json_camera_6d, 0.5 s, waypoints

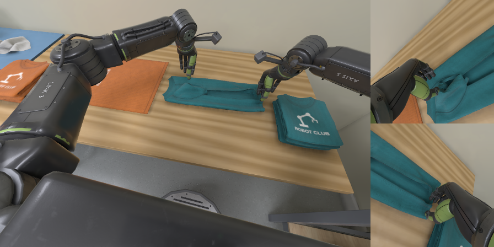R 309 -115 590, -4 72 69, 18 -68 71, 31, tips 15 24 124, 21 70 125, 4 70 125, -13 70 121, -28 72 109. L 21 -216 638, -4 71 70, -19 68 -70, 30, tips 15 -24 124, 21 -69 125, 4 -70 125, -12 -70 121, -28 -72 109. Base. Head 13 57. Camera 493, 0 -55 -84
{"right": {"position": [0.309, -0.115, 0.590], "rotation": [-0.983, -0.154, 0.105, 0.182, -0.678, 0.713], "gripper": 0.031, "thumb": [0.015, 0.024, 0.124], "index": [0.021, 0.070, 0.125], "middle": [0.004, 0.070, 0.125], "ring": [-0.013, 0.070, 0.121], "little": [-0.028, 0.072, 0.109]}, "left": {"position": [0.021, -0.216, 0.638], "rotation": [0.981, 0.162, -0.108, -0.191, 0.685, -0.703], "gripper": 0.030, "thumb": [0.015, -0.024, 0.124], "index": [0.021, -0.069, 0.125], "middle": [0.004, -0.070, 0.125], "ring": [-0.012, -0.070, 0.121], "little": [-0.028, -0.072, 0.109]}, "base": [0.000, 0.000, 0.000], "head": [0.231, 0.990]}

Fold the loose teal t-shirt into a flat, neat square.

{"right": {"position": [0.310, -0.133, 0.571], "rotation": [-0.982, -0.152, 0.109, 0.187, -0.739, 0.647], "gripper": 0.031, "thumb": [0.015, 0.024, 0.124], "index": [0.021, 0.070, 0.126], "middle": [0.004, 0.070, 0.125], "ring": [-0.013, 0.070, 0.121], "little": [-0.028, 0.072, 0.109]}, "left": {"position": [0.018, -0.228, 0.619], "rotation": [0.981, 0.163, -0.108, -0.194, 0.734, -0.651], "gripper": 0.030, "thumb": [0.015, -0.024, 0.124], "index": [0.022, -0.069, 0.125], "middle": [0.004, -0.070, 0.125], "ring": [-0.012, -0.070, 0.122], "little": [-0.027, -0.072, 0.109]}, "base": [0.000, 0.000, 0.000], "head": [0.231, 0.990]}
